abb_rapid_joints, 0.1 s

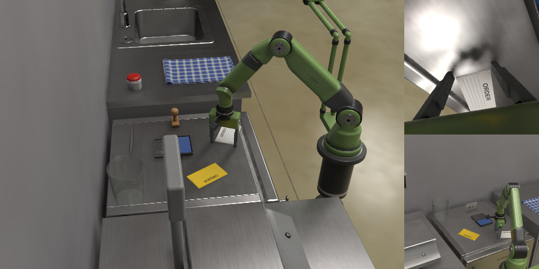R joints 25 44 100 -11 41 79, 390 -179 9, 0 0 -100, 91 -41 0, 82. Camera 630 1188 1083, -9 -80 -60, -99 12 -1
MoveAbsJ [24.5,44.2,100.3,-11.0,41.2,79.3], vmax, fine, tool0;
g_MoveTo 81.8;

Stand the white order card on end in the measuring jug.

MoveAbsJ [24.8,44.4,100.2,-10.1,41.0,78.5], vmax, fine, tool0;
g_MoveTo 74.8;
